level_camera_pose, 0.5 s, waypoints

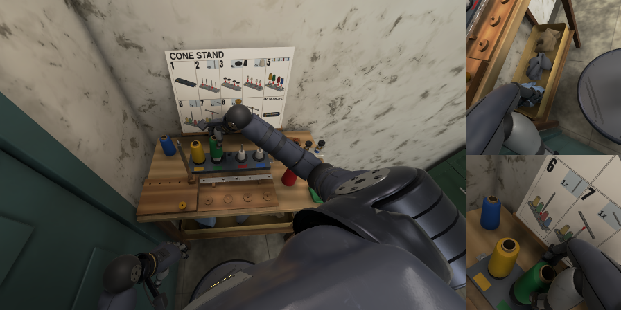R -70 521 473, -16 99 -7, -40 0 92, 39, tips 15 19 124, 24 73 125, 6 73 125, -10 42 56, -22 42 51. L -199 682 56, -14 96 -24, -58 -28 -77, 96, tips 15 12 123, 21 -106 124, 4 -106 125, -13 -107 122, -28 -104 102. Base. Head -33 52. Camera 660, 0 79 61, 100 0 0
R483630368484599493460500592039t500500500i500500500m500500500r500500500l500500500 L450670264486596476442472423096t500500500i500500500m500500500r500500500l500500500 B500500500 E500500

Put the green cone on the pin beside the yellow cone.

R483637368484599494460500592024t501517496i499491499m501491498 E501500
